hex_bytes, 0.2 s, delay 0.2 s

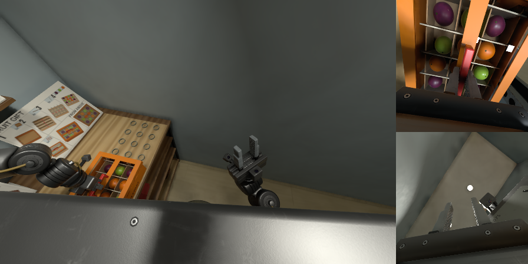R 122 300 158, -29 -94 19, -84 15 -51, 40. L -461 645 131, 0 100 -1, 98 0 -22, 14. Base. Camera 781, 0 83 56, 100 0 0

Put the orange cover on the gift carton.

800800800800800800A238047FC843800800800FFF800800800
